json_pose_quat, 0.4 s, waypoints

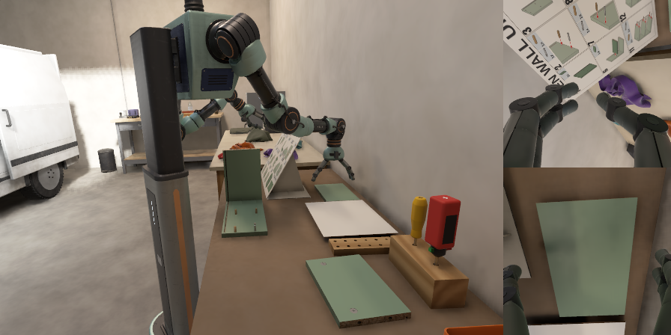R 580 -157 65, 0 0 -100, 85 -53 0, 126, tips 0 -86 139, 12 84 140, -12 85 140. L 484 238 285, 73 -12 -68, -32 82 -48, 21, tips 0 20 145, 12 -18 147, -12 -18 147. Base. Camera -398 -1000 458, 53 81 -25, 83 -56 -4
{"right": {"position": [0.580, -0.157, 0.065], "rotation": [0.000, -0.876, -0.483, 0.001], "gripper": 0.126, "thumb": [0.000, -0.086, 0.139], "index": [0.012, 0.084, 0.140], "middle": [-0.012, 0.085, 0.140]}, "left": {"position": [0.484, 0.238, 0.285], "rotation": [0.365, -0.251, 0.880, -0.170], "gripper": 0.021, "thumb": [0.000, 0.020, 0.145], "index": [0.012, -0.018, 0.147], "middle": [-0.012, -0.018, 0.147]}, "base": [0.000, 0.000, 0.000]}

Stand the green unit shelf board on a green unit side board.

{"right": {"position": [0.565, -0.185, 0.040], "rotation": [0.001, -0.876, -0.483, 0.001], "thumb": [0.000, -0.086, 0.140], "index": [0.012, 0.084, 0.141], "middle": [-0.012, 0.085, 0.141]}, "left": {"gripper": 0.022, "index": [0.012, -0.019, 0.147], "middle": [-0.012, -0.019, 0.147]}}
